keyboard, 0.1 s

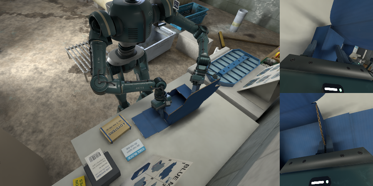R 170 780 485, 21 92 -34, -84 -1 -54, 3. L 364 722 601, -15 78 -61, -59 -57 -58, 63. Base. Camera 802, 3 77 64, 100 -4 0

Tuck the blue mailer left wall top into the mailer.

R> x3 L> f2 s2 i2 e1 l3 x4
